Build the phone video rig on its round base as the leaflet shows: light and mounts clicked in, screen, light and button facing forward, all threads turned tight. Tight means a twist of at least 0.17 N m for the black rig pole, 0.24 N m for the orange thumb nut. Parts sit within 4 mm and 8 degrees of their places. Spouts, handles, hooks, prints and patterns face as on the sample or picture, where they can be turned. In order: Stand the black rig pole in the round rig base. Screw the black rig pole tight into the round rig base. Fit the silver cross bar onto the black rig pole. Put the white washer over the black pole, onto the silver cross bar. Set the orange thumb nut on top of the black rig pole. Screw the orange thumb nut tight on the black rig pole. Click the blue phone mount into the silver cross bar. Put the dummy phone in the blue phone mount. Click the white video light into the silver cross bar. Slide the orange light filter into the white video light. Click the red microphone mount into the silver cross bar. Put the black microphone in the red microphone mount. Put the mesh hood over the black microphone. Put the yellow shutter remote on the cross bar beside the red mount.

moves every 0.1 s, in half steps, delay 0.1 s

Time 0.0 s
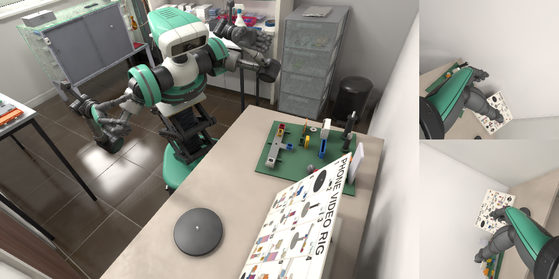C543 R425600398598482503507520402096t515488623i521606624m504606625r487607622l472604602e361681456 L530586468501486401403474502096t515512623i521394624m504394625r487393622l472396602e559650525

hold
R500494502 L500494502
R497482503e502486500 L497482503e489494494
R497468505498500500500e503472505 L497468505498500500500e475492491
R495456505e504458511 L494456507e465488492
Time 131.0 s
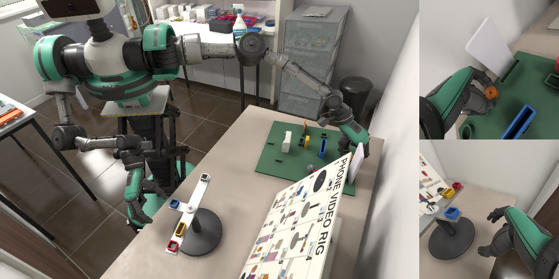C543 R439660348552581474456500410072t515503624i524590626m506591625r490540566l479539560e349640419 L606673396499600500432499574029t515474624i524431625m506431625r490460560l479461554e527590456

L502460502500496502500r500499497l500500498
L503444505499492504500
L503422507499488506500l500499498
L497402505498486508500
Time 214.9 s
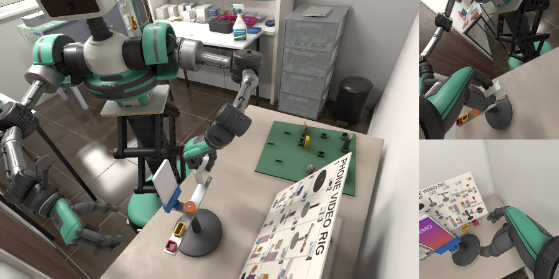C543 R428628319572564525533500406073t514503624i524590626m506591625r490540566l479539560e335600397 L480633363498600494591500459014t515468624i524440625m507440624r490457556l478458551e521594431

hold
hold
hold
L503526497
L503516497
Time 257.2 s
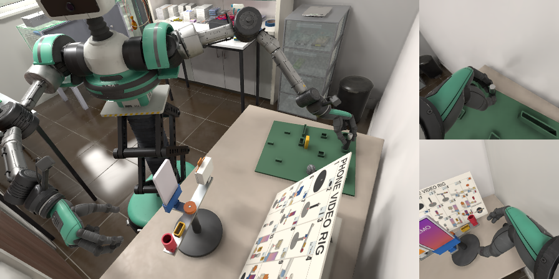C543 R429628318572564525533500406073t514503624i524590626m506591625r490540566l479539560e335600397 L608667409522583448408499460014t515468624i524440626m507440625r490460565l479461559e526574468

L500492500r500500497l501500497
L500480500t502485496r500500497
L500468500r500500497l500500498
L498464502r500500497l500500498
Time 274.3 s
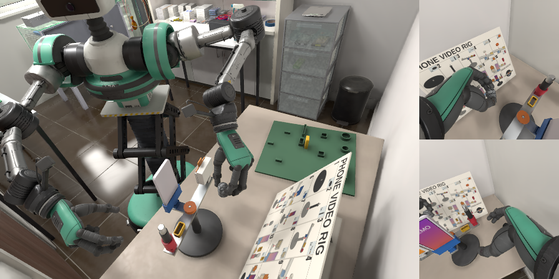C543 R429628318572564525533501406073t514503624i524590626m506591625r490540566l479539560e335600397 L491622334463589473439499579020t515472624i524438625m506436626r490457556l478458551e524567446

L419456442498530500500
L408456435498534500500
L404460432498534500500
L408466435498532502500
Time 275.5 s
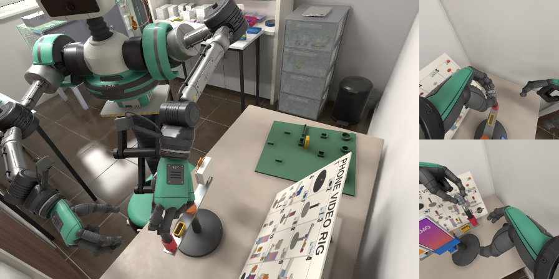C543 R429628319572564525533500406073t514503624i524590626m506591625r490540566l479539560e335600397 L458613312456589490476499597021t515472625i524437625m507436626r490457556l478458551e506554419

hold
hold
L500508502497500495500
L500516502494500490500
L499518504496500491500
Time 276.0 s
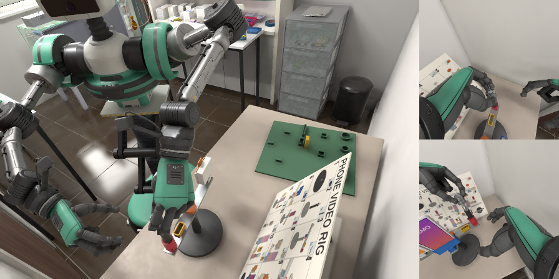C543 R429628318572564525533501406073t514503624i524590626m506591625r490540566l479539560e335600397 L459614313457590489476501597021t515472625i524437625m507436626r490457556l478458551e506553419

L500516502
L498516502
L500516500
hold
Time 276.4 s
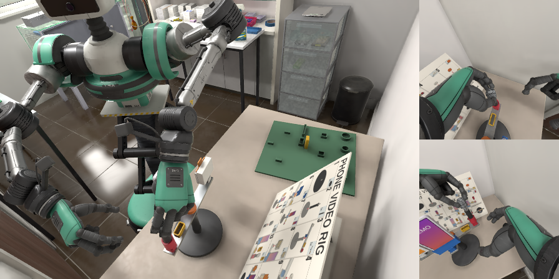C543 R429628319572564525533500406073t514503624i524590626m506591625r490540566l479539560e335600397 L458617313460591487476503597021t515472625i524437625m507436626r490457556l478458551e505553418

Lt501489497i499504499m499507497
Lt501488497
Lt501486496i499505499m499508497
hold
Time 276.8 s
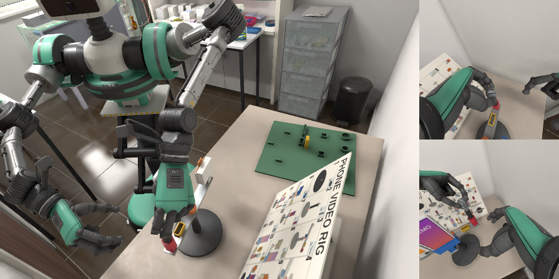C543 R429628319572564525533500406073t514503624i524590626m506591625r490540566l479539560e335600397 L459618313460591487476503597020t515471625i524437625m506436625r490457556l478458551e505553418

hold
L500512500t501480494i498509497m500511495l500500501
L500520500t501474491i498512496m500514494
L502526500i498513496
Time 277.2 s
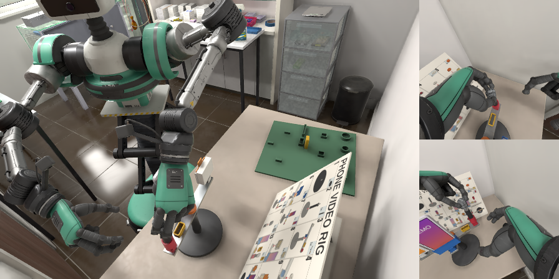C543 R429628319572564525533500406073t514503624i524590626m506591625r490540566l479539560e335600397 L458619313460591487476503597020t516471624i524437625m506436625r490457556l478458551e505553418

L502528502t501474490
L502530500i498512496l501500499
L500528500
L502514500
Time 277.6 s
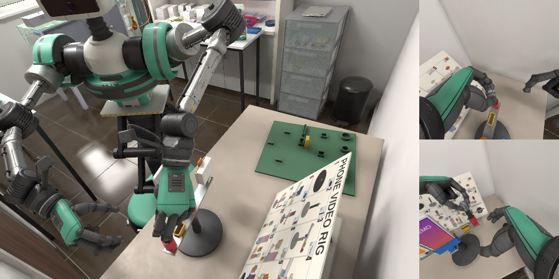C543 R429628319572564525533500406073t514503624i524590626m506591625r490540566l479539560e335600397 L458622313460591487476504597019t516470624i524438625m507436625r490457556l478458551e505554417

L502500502
L502498500
hold
Lt500477492i498510496m499513495
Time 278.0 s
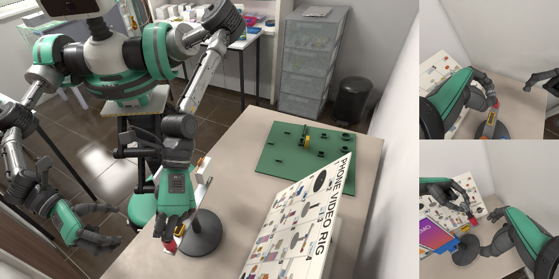C543 R429628318572564526533501406073t514503624i524590626m506591625r490540566l479539560e335600397 L458622313460591487476503597019t516471624i524438625m507436625r490457556l478458551e505554417

Lt500475491i498511496
Lt500484495i499507498m499509497
Lt500494499i500503500m500503499
L502498500t500501500i500499500m501500500
Lt500501500m501499500
Lt500501500i500498500m500498500
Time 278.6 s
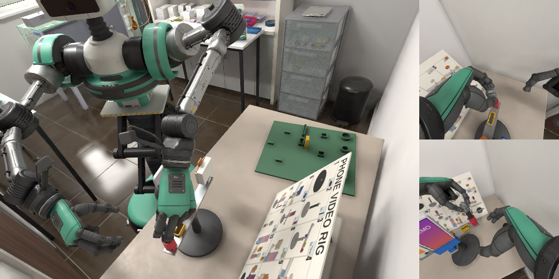C543 R429628318572564525533500406073t514503624i524590626m506591625r490540566l479539560e335600397 L459622313460591487476503597024t516473625i524436625m507434626r490457556l478458551e505554418

L500500500t500501500i500498500m500498500
Lt500505500i500493500m500495500r500501502l500501501
Lt499508500i500492500m500493500r500503503
L500496500t499506500r500502506l500501504
L506484501r500501504l500501503
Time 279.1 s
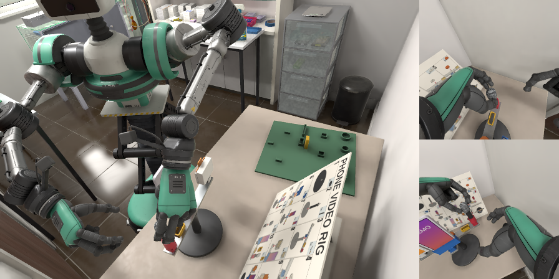C543 R429628318572564525533500406073t514503624i524590626m506591625r490540566l479539560e335600397 L459622313460591488476503597038t515480625i524428626m507427626r490460559l478459552e505554417

L514468503t500500499r500500503l501501506
L521458507t500499500r500499504
L523456509r500500504l501501504
L528476510500506500500r500500502l500500502
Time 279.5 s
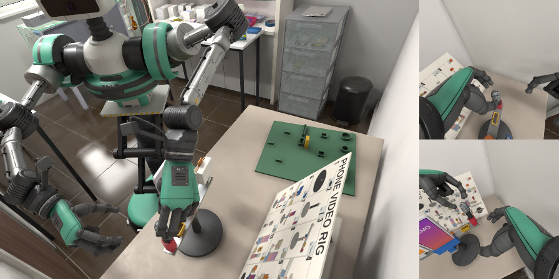C543 R429628318572564525533500406073t514503624i524590626m506591625r490540566l479539560e335600397 L462615314460591487476503597038t515480624i524427626m507426626r490460564l479461558e508554421

L536498512502514498500r500500502l500500501
L553516522505522495500
L569520531506530493500
L579524540506534493500
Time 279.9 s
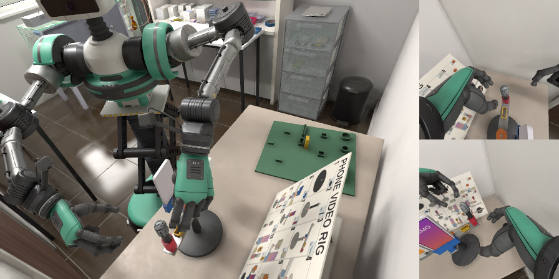C543 R429628318572564526533501406073t514503624i524590626m506591625r490540566l479539560e335600397 L472616318461592495490501600038t515479625i524427626m507426626r490460566l479461559e514561425

L582524544506538493500
L579526550506538491500
L575526551504540491500
L573526552504540491500
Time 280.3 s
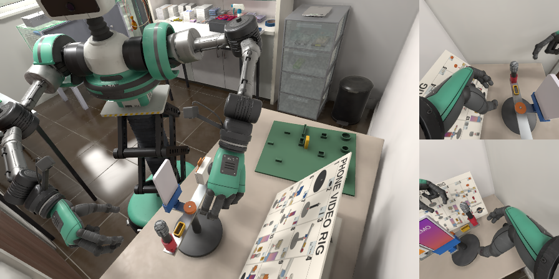C543 R429628318572564525533500406073t514503624i524590626m506591625r490540566l479539560e335600397 L489621328466594508516498599038t515479625i524427626m507426626r490460566l479461559e520570431

L574526555504538491500
L571526558504538489500
L571526560503538488500
L569526562502540490500
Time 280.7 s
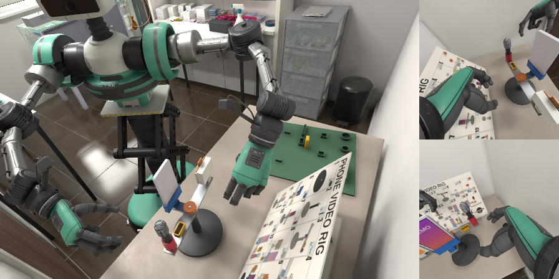C543 R429628318572564525533500406073t514503624i524590626m506591625r490540566l479539560e335600397 L504626339476596518542494591038t515479625i524427626m507426626r490460566l479461559e522575435

L567526561502540490500
L564526563500538490500
L564526565500538490500
L563526567500538490500
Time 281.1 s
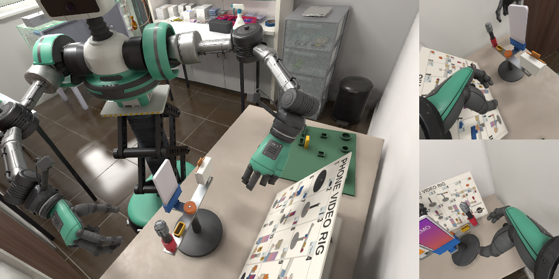C543 R429628318572564526533501406073t514503624i524590626m506591625r490540566l479539560e335600397 L518632352488597522564491576038t515479625i524427626m507426626r490460566l479461559e524579439

L561526566500538490500
L561526566498538489500
L559526568498538489500
L561528570498538489500
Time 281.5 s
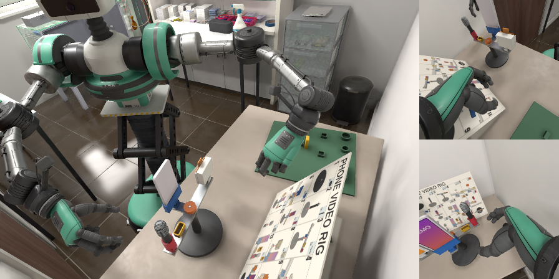C543 R429628318572564526533501406073t514503624i524590626m506591625r490540566l479539560e335600397 L531637366500598522581487557038t515479625i524427626m507426626r490460566l479461559e525583444

L559528570498540491500
L558528572496540491500
L556526571496538491500
L556526571496538491500
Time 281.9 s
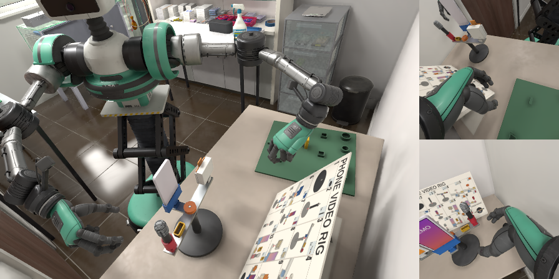C543 R429628318572564526533501406073t514503624i524590626m506591625r490540566l479539560e335600397 L544643380512598517593483533038t515479625i524427626m507426626r490460566l479461559e527588450

L556526571495538493500
L556528573495538493500
L554528573493538492500e498526538
L554528573493538492500
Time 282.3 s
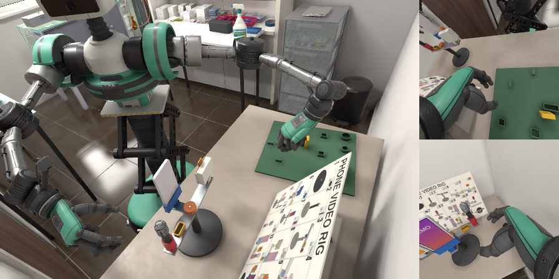C543 R429628318572564526533501406073t514503624i524590626m506591625r490540566l479539560e335600397 L556648394519598508598480509038t515479625i524427626m507426626r490460566l479461559e527595457

L553530575493538492500
L553530575493538494500
L552532573493538494500
L549532568493536494500
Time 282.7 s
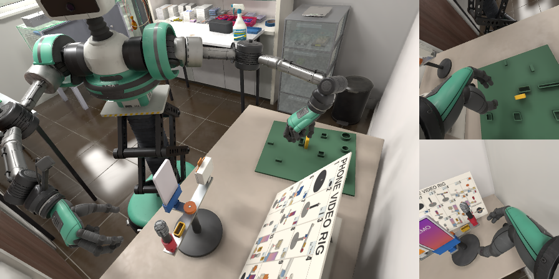C543 R429628319572564525533500406073t514503624i524590626m506591625r490540566l479539560e335600397 L567655409524597497596476484038t515479625i524427626m507426626r490460566l479461559e526600464

L542532560493532494500
L529526545495524497500
L517520526498516498500e500496510
L508510510500508498500
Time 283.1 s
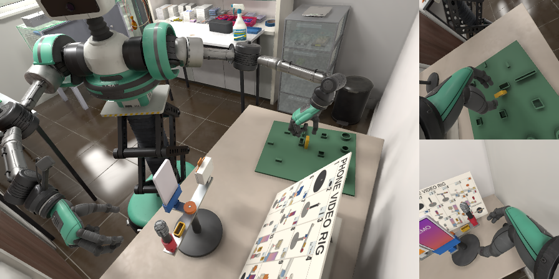C543 R429628319572564525533500406073t514503624i524590626m506591625r490540566l479539560e335600397 L573660418524596489591473468038t515479625i524427626m507426626r490460566l479461559e525601469

L503504503
hold
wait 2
L500514498498500500500t500495500i499506500m499506500
L503530497
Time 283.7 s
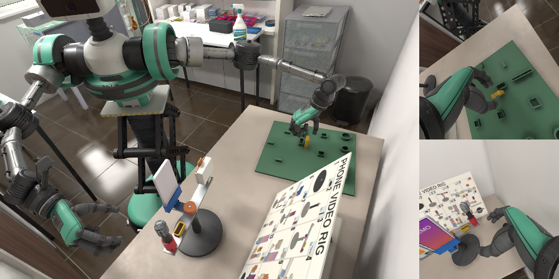C543 R429628319572564525533500406073t514503624i524590626m506591625r490540566l479539560e335600397 L574661418525596489590473467038t515479625i524427626m507427626r490460566l479461559e525601468

L507536497t500495500i500506500m500506500
L507530497t500495500i500505500m500506500
L504518499t500495500i500504500
Lt500497499i500503499m500502499
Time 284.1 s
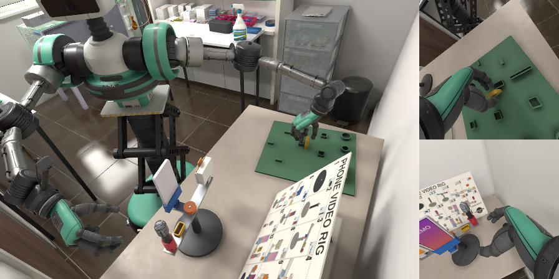C543 R429628318572564525533501406073t514503624i524590626m506591625r490540566l479539560e335600397 L575668418525596488590473467023t515473625i524435626m506435626r490460566l479461559e525601466

L500500500t501485496i499508498m500508497r500500498l500500499
Lt500499500i500501500m500501500r500501500l500501500
Li500498501m500499501r500500501
Lt499505502m500497501r500500501l500500501
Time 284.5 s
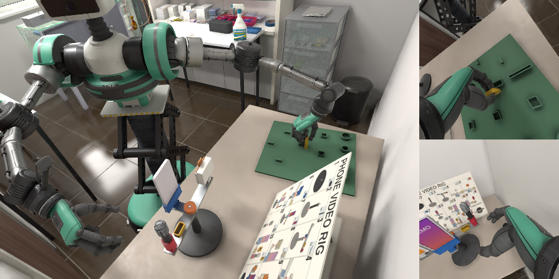C543 R429628319572564525533500406073t514503624i524590626m506591625r490540566l479539560e335600397 L575668417525596488590473467012t516466623i523439625m506439625r490460565l478461559e525601466

hold
Lt500498500i500503500m500503500
Lt500493500i500506500m500505500
Lm500505500
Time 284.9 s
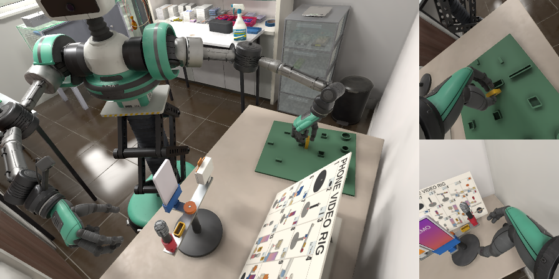C543 R429628318572564525533500406073t514503624i524590626m506591625r490540566l479539560e335600397 L575668417525596488590473467015t515469625i523438626m506439625r490460566l478461560e525601466

Lt500494500i500506500m500505500
Lt500496498i500502499m500502499
Lt501491497i499504498m500503498r500500498l501500498
Lt501486495i499505497m500505497r500500497
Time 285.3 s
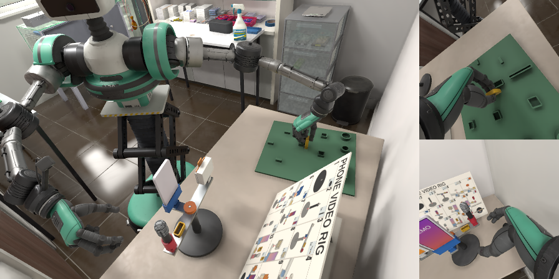C543 R429628319572564525533500406073t514503624i524590626m506591625r490540566l479539560e335600397 L575668417525596488590473467010t515466625i524442626m506441626r490460566l478461560e525601466

Lt501486495i499507497m499506497r500500497l501500497
L500496500i499507498r500500497
L500488500m499507497r500500497l501500497
L500478500r500500497
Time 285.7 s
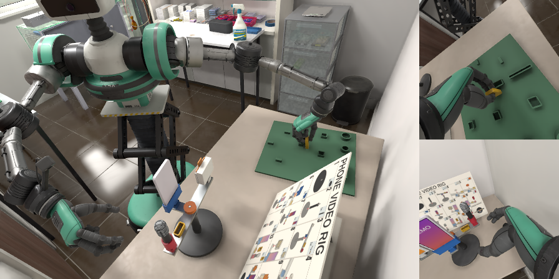C543 R429628318572564525533500406073t514503624i524590626m506591625r490540566l479539560e335600397 L575668417525596488590473467008t515464624i524442625m506441625r490460562l479461556e525601466

L500470500t502488496r500500497l500500498
L498464500i498508497r500500497l500500498
L498464500
L500466502r500499498l500499498
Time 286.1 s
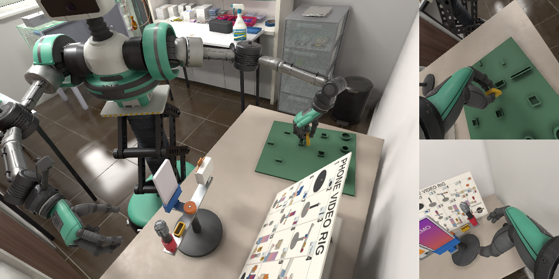C543 R429628318572564525533500406073t514503624i524590626m506591625r490540566l479539560e335600397 L575662417525596488590472467008t515464624i524442626m506441625r490460559l479461553e525601467

L500478500
L500492500
Lr499499499l500499499
hold
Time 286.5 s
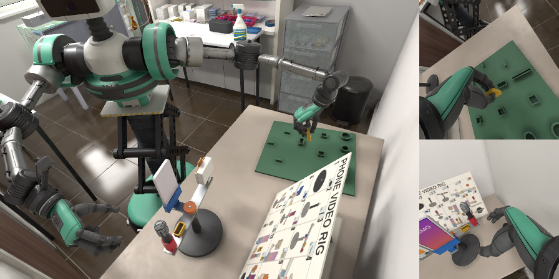C543 R429628318572564525533501406073t514503624i524590626m506591625r490540566l479539560e335600397 L575658417525596488590473467008t515464624i523442625m506442625r490459557l479459552e525601467

L498498500500498500500
L493496494500494500500t501488496r500499499l500499499
L485492486500488500500
L473486476500478500500
L462482467500470502500
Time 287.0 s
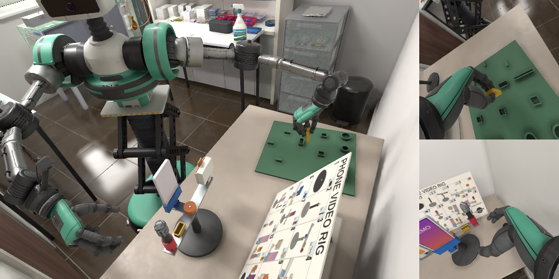C543 R429628319572564525533500406073t514503624i524590626m506591625r490540566l479539560e335600397 L573657416526596489592472473008t515464624i523442625m506442625r490458556l478458551e525601468

L455480460500464502500e496506509
L452478457500462502500e499504506
L452476457500460500500
L452476457498460500500
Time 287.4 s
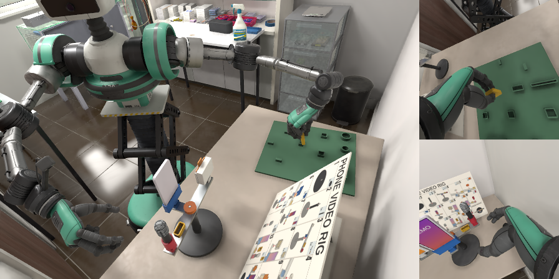C543 R429628318572564525533500406073t514503624i524590626m506591625r490540566l479539560e335600397 L564653408527596496596473496008t515464624i523442625m506442625r490458556l478458551e524603469

L452476457498462502500
L452476459500462502500
L452474457500462502500
L454476457500460502500
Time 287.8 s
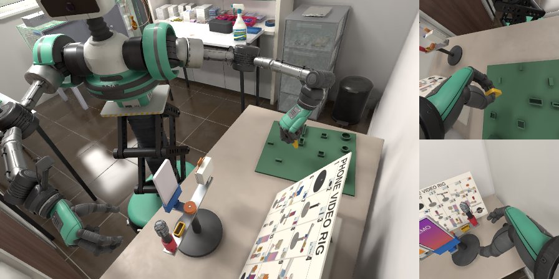C543 R429628319572564525533500406073t514503624i524590626m506591625r490540566l479539560e335600397 L554648399527596503594473523008t515464624i523442625m506442625r490458556l478458551e524605470

L454476457498460502500
L454476459498460500500e500500500
L452476459500462500500e502492500
L452476457500462500500e503492495
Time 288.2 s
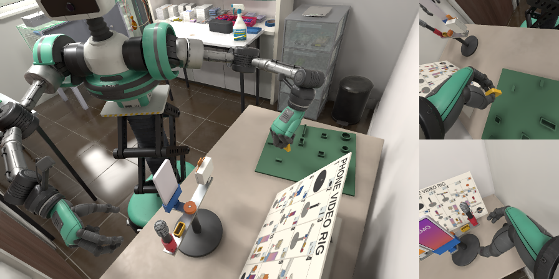C543 R429628318572564525533500406073t514503624i524590626m506591625r490540566l479539560e335600397 L544643391525596510584473548008t515464624i523442625m506442625r490458556l478458551e524605470

L454478457498462502500
L454476457498460502500
L454476457500460502500
L452476457500462500500
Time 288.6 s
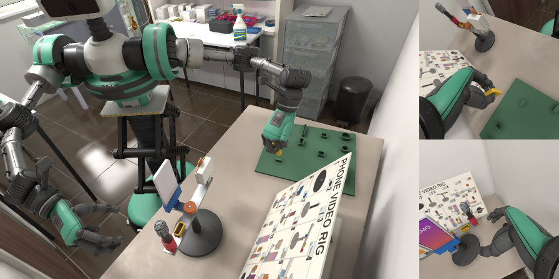C543 R429628318572564525533501406073t514503624i524590626m506591625r490540566l479539560e335600397 L535639383521596516568474569008t515464624i523442625m506442625r490458556l478458551e525603467

L452478457498462500500
L452478457498462500500
L454480459498460500500
L452480457498460500500
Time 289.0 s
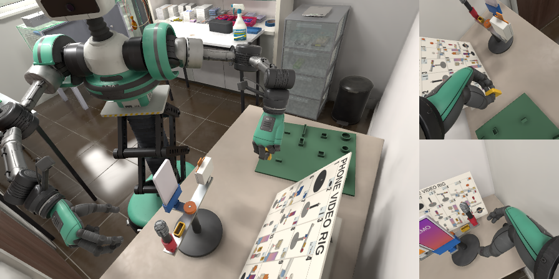C543 R429628318572564525533500406073t514503624i524590626m506591625r490540566l479539560e335600397 L525635374517596521547474584008t515464624i523442625m506442625r490458556l478458551e526600463

L452480457498460500500
L452480457500462500500
L452482457500462502500
L452484457498462502500
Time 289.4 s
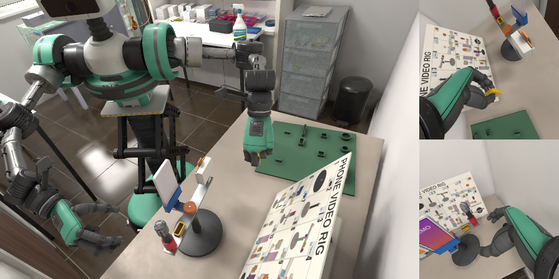C543 R429628319572564525533500406073t514503624i524590626m506591625r490540566l479539560e335600397 L515631366511596525522473594008t515464624i523442625m506442625r490458556l478458551e527594456

L452484457498460500500
L452486457498460500500
L452486457498460500500
L452488457498462500500
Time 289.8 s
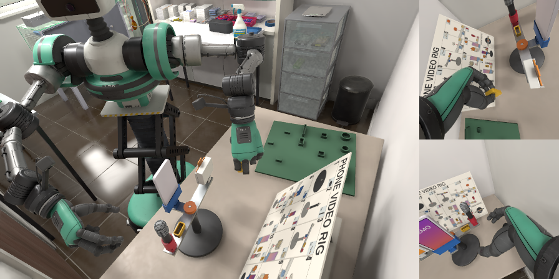C543 R429628319572564525533500406073t514503624i524590626m506591625r490540566l479539560e335600397 L505628357504597526496474597008t515464624i523442625m506442625r490458556l478458551e526585447

L450490456500462500500
L450492456500460500500
L450492456498460500500e476452442
L452494457498462500500e470460438
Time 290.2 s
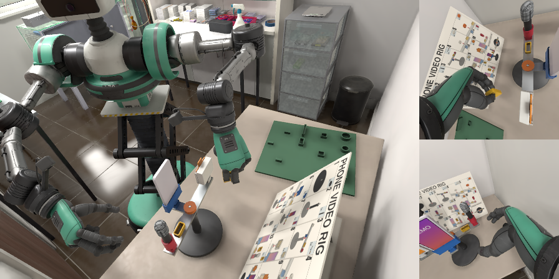C543 R429628318572564525533500406073t514503624i524590626m506591625r490540566l479539560e335600397 L494627348497597526469474592008t515464624i523442625m506442625r490458556l478458551e522573435

L452498457498462500500e466460439
L450500456498460500500e459464434
L450502456498460500500
L450504458500462500500
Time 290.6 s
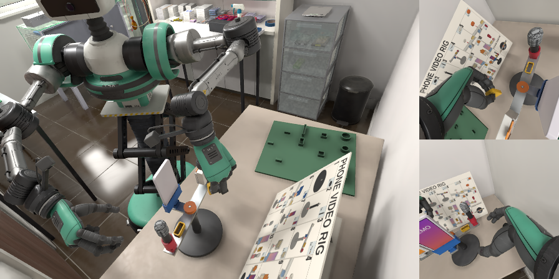C543 R429628318572564525533500406073t514503624i524590626m506591625r490540566l479539560e335600397 L484627339491597523445476580008t515464624i523442625m506442625r490458556l478458551e514566422

L450506458498462500500
L450508458498462500500
L452512459498462500500
L454514459500462500500
